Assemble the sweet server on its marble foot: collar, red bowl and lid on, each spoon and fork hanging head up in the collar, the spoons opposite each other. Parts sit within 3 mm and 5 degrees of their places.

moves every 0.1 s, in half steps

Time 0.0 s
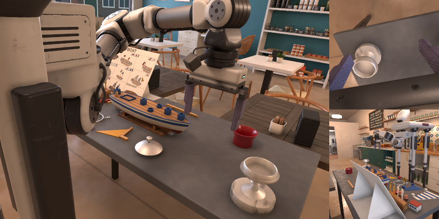C523 R531560378500600500420500560110e469519440

hold
R494502505500496500500
R487506513500490500500
R479510526500482500500
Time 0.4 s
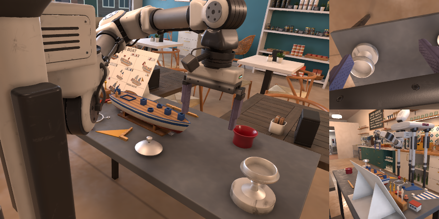C523 R529561380500600500417500556110e466520440

R470512537500474500500
R465516544500468500500
R459518551500464500500
R457518553500462500500
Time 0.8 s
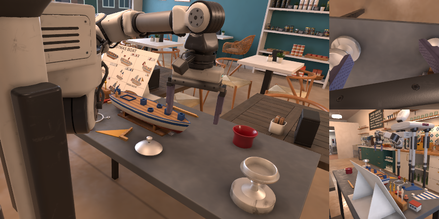C523 R521564390501600500406501533110e451523441

R457518553500462500500
R457518551500462502500
R457518553500462502500
R457518553500462500500
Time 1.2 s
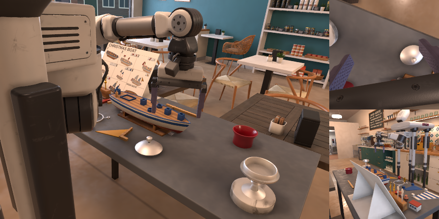C523 R512568401500600500400500505110e434527439

R455516553502462500500e421504472
R455516553502462502500e419476460
R457516553500462502500e425474458
R457516553500462500500
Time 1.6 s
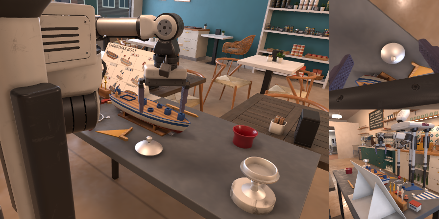C523 R502572413500600500403500476110e417525431

R457516553500462500500
R457518553500462500500
R457518553502462500500
R457516553502464500500
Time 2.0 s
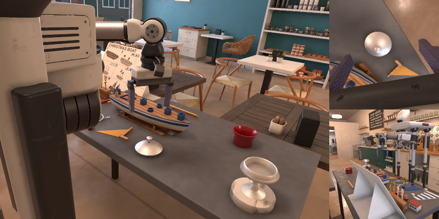C523 R493576424500600500414500449110e405528424

R457516553500464500500
R457518553500462502500
R457518551500462502500
R457516551502462500500
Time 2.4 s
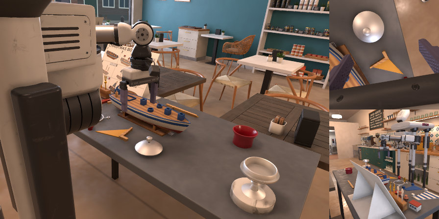C523 R483579436500600500432500427110e397530418

R455516553502462500500
R455518553500462500500
R457518553500462500500
R457518551500462502500
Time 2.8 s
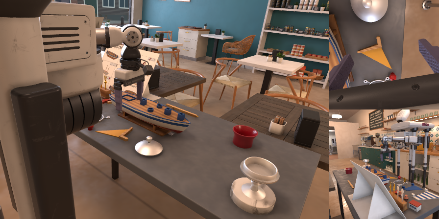C523 R474583447500600500456500410110e392531413

R457518551500462502500
R457518553502462500500
R457518551502464500500
R457518551502464500500
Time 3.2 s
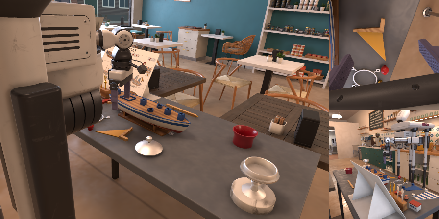C523 R465587459500600500483500401110e389533411

R457518553500462500500
R457518553500462502500
R457520551502462502500
R459522551502462500500
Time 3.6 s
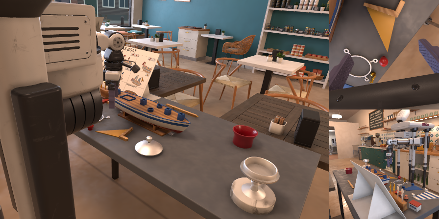C523 R455592470500600500513500401110e389534410

R459522551500462500500
R457522551500462500500
R457522549502464502500
R457524549502464502500
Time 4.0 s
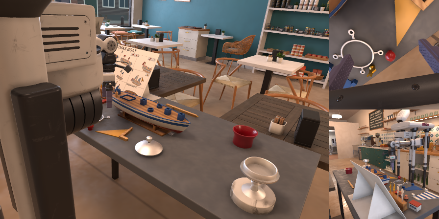C523 R446597481500600500540500408110e389536412

R459526549502462500500
R459528549502462500500
R459530547500462500500
R461532544500462500500
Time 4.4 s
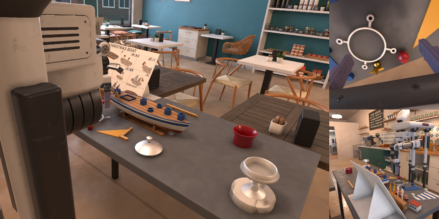C523 R437603492500600499565499424110e391540414

R463536544502462502500
R464536540502466502500
R467538534500468500500
R475532525502474500500
